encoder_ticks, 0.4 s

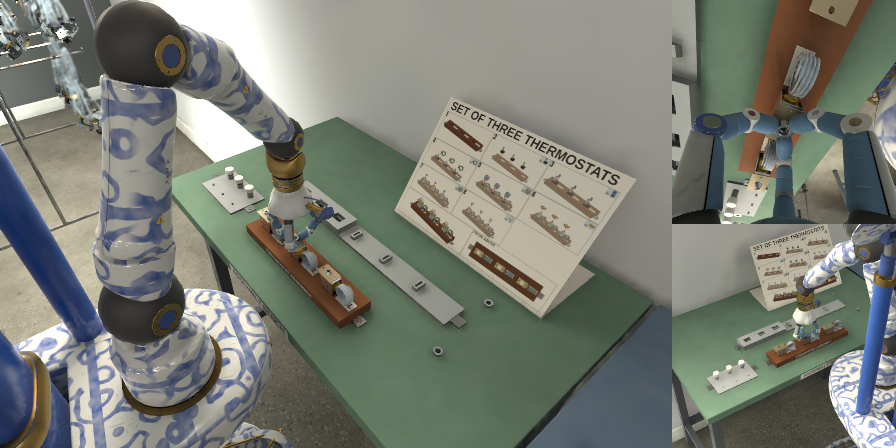R joints -28 14 4 127 -1 39 -146, 357 184 913, 1 0 -100, -100 1 -1, 14, tips 0 -16 132, 14 7 132, -13 8 132. Torso joints 512. Base. Camera 124 -490 1559, 34 68 -65, 89 -46 -2
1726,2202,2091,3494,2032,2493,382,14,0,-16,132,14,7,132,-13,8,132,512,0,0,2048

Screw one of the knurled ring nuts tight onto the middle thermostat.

1652,2202,2012,3493,2057,2494,898,0,0,-10,129,8,4,128,-7,3,128,512,0,0,2048
